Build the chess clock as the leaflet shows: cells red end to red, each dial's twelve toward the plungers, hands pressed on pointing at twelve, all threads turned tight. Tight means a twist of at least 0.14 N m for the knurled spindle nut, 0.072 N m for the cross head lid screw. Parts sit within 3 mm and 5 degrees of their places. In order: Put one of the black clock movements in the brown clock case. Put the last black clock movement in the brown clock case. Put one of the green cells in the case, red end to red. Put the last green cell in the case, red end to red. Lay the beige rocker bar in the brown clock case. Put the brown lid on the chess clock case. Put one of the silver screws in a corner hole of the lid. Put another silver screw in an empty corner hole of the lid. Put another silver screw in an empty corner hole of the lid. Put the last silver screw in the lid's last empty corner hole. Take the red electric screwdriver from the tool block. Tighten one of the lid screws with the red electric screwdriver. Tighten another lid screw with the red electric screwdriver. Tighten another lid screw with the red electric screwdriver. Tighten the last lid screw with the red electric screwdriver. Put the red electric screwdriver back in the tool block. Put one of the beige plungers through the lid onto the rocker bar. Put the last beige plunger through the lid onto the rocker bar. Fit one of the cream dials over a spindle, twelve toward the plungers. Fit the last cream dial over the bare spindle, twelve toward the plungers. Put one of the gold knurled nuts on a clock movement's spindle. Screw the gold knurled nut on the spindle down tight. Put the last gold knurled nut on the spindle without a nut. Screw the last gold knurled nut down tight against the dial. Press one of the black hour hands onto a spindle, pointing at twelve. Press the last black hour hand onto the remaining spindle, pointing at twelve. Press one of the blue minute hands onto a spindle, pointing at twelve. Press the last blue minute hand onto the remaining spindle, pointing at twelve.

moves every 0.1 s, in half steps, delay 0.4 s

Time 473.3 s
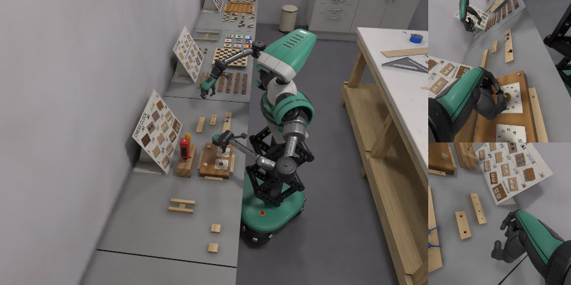C543 R488789665500600500420500440016t517525607i517569608m506543574r490541566l478539560e569740737 L510808565497600507528508404002t518466606i519442608m506456569r490459561l479460555e583763488

L500512500
hold
hold
hold
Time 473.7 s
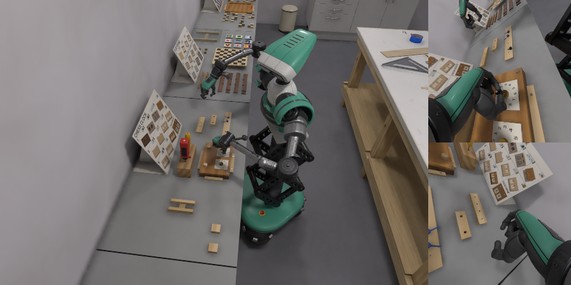C543 R488789665500600500420500440016t517525607i517569608m506543574r490541566l478539560e569740737 L510810565496600507529508405002t518466606i519442608m506456569r490459561l479460555e583764488

hold
hold
L500500500500502500500i500501500
Lt499500500i500501500
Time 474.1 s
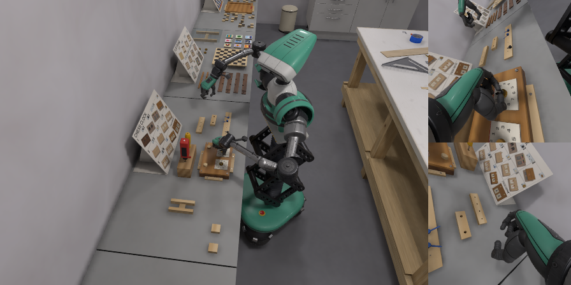C543 R488789665500600500420500440016t517525607i517569608m506543574r490541566l478539560e569740737 L510811565496600507529508405002t518466606i519442608m506456569r490459561l479460555e583764488

L503498501502502499500t500501500i500499500
L504496502502500496500t500502500i500498499
L504496502t501503500i500497500
Lt500499500i500502500m500500505r500501505l500501504
